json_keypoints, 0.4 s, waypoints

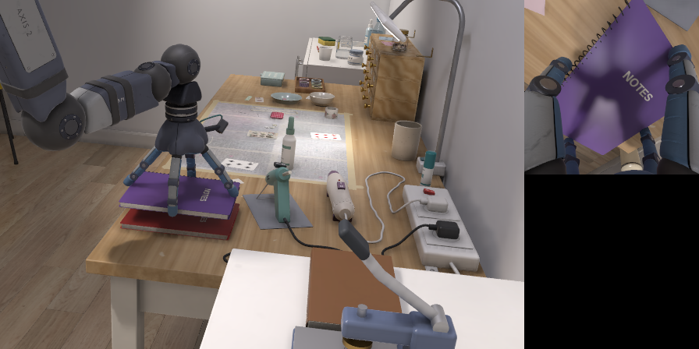R 384 21 812, 6 0 -100, -81 -59 -5, 149, tips 0 -82 147, 101 0 140, 0 83 146, -109 0 134. Base. Camera -345 -797 1281, 71 60 -36, 67 -74 7
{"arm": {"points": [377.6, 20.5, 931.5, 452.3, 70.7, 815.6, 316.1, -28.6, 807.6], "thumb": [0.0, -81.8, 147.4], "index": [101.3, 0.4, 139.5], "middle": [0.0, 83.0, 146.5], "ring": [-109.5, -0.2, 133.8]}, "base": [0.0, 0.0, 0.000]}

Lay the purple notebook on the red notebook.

{"arm": {"points": [387.1, 22.5, 897.5, 449.7, 67.0, 777.4, 325.0, -23.0, 777.5], "thumb": [1.0, -52.7, 150.5], "index": [96.7, 0.3, 142.4], "middle": [-2.0, 34.1, 149.5], "ring": [-101.6, 0.1, 139.6]}}
